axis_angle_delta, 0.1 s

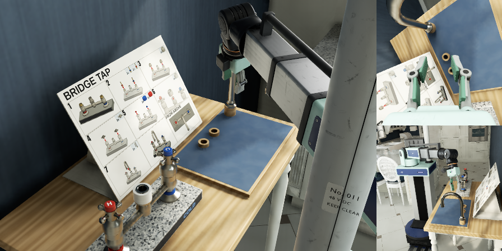R 581 551 198, 40 17 -90, -38 -86 -34, 45. Camera -357 144 724, 72 42 -55, 51 -86 0

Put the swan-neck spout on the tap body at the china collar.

position: 5.6 3.2 -0.4; rotation: -0.45 -0.27 0.85 26.7
